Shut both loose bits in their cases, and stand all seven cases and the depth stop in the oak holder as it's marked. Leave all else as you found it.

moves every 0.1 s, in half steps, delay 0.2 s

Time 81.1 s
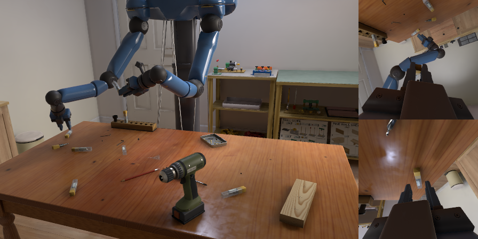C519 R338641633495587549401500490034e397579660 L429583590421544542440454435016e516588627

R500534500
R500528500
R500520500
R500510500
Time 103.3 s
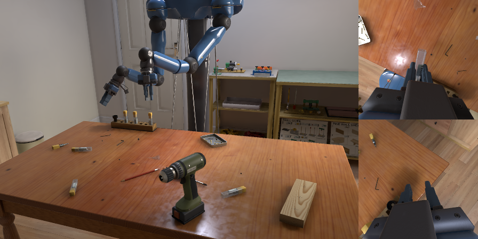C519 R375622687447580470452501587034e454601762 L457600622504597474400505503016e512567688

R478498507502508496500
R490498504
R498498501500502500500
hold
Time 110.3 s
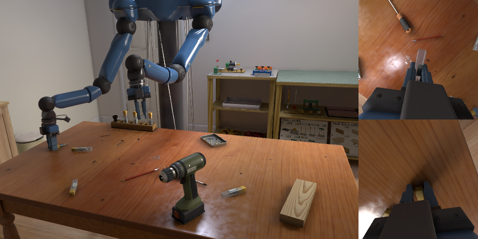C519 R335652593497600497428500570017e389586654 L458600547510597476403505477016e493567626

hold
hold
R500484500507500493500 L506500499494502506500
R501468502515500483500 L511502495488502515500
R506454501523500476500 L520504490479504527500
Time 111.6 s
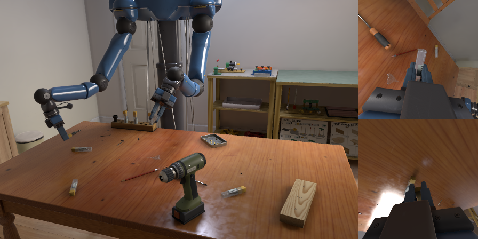C519 R362636587529595507454508588016e391583648 L471600542453562437419441503016e520594650

R624484467491544489500 L526496493475506532500
R622482468493544488500 L524496492478506528500
R621482467494542490500 L522496493481504526500
R621484467492542491500 L520496497482504523500
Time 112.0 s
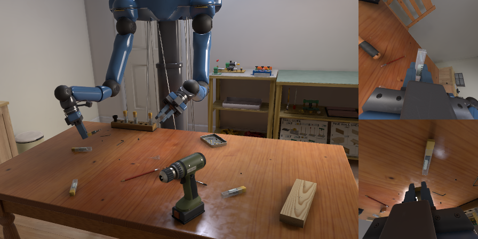C519 R389632580536593491486515598016e404591655 L477599540437535430437425520016e526597658

R621484467491544489500 L518496498483504522500
R621482467491544489500 L517496497485504521500
R619480468492542491500 L517496497484504520500
R618482466492542491500 L517496497486504518500
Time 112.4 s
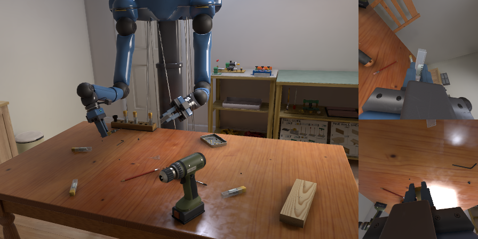C519 R416629573536590474519520596016e415596663 L481599539431514429451419531016e529598660

R618482466491544489500 L518496498486502518500
R616482467491542489500 L516494499486504518500
R613482469492542491500 L513498501484504520500
R601482472493538493500 L509500504484504520500
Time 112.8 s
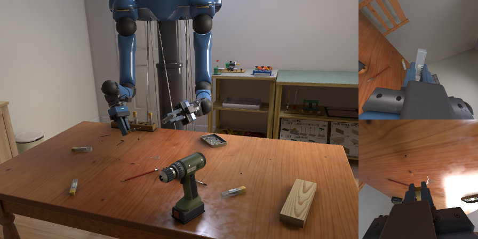C519 R442625567532585459550522584016e423598667 L485598539429496430463417542016e530598660

R585486477493530493500 L504506510486504518500
R560490483496522493500 L492514517490502514500
R536494489498514497500 L479520523495500508500
R514496496 L473522524498500504500
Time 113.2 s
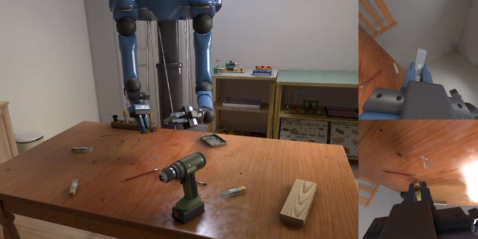C519 R461622562525582449569522569016e429597666 L486600541429480433475418551016e530597659

L474518523
L482512516
L489508509
hold
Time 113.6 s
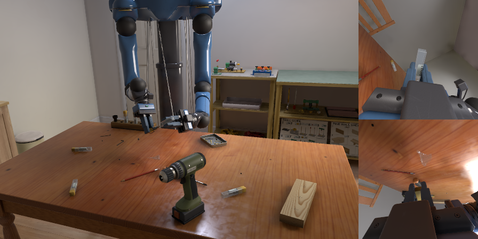C519 R463622561524582448571522567016e430597666 L481604545429478433476418552016e529598662

hold
hold
L500500504500502500500
L501504509
L494510513
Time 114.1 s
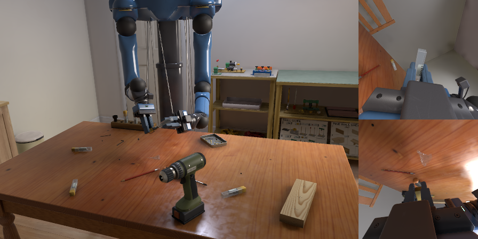C519 R463622561524582448571522567016e430597666 L480605545429478433476418552016e529598662

L486514516
L480514517
L480514517502500499500
L486510511
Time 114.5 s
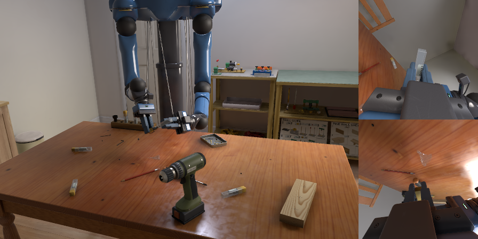C519 R463622561524582448571522567016e430597666 L478607548429478434477418552016e528599665

L494506506
L497502502
hold
L498500504
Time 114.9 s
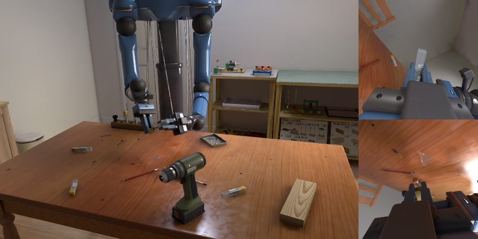C519 R463622561524582448571522567016e430597666 L476609550429479433476418552016e528599666

hold
L499502506
hold
L498504504500502500500
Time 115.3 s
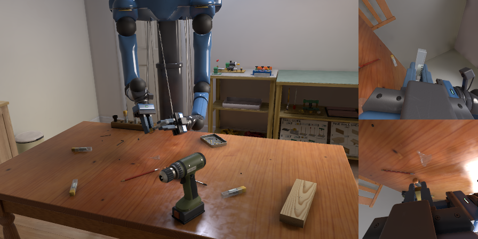C519 R463622561524582448571522567016e430597666 L475609551429479433476418552016e528599666

L497506502
L493506504
L489506509
L487506513
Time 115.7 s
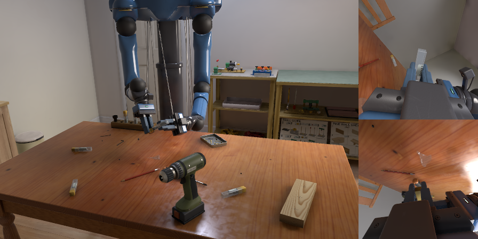C519 R463622562524582448571522567016e430597666 L475609551429478433477418552016e528599666

L487506513
L489506512
hold
L489506509
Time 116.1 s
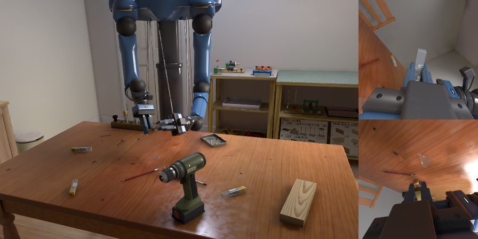C519 R462622562523583449571522567016e430597667 L474610551430478432476418552016e528599667

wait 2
L496500505
L504496500
L507494496
L507494496
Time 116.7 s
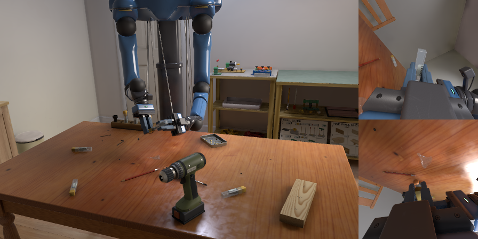C519 R462622562523582448571522567016e430597666 L474609551429478433476418552016e528599666

L507494496
L507494496
hold
hold
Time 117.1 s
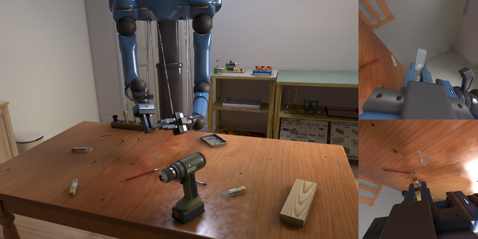C519 R463622561524582448571522567016e430597666 L476608550428479434477418552016e528599665

L500498500
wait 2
L497502499
L496504498500498500500
L497504499
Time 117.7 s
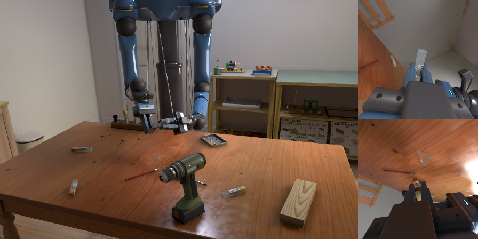C519 R463622561524582448571522567016e430597666 L476608550428479434477418552016e528599665

L498502501
L497500502
hold
L498500504
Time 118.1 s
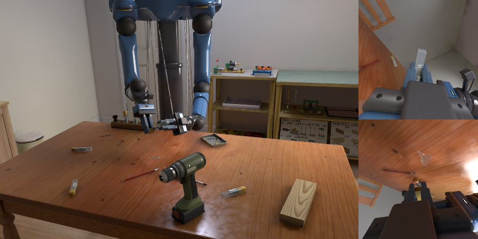C519 R463622561524582448571522567016e430597666 L475609550429479433476418552016e528599665

hold
L499500503
L499502503
hold
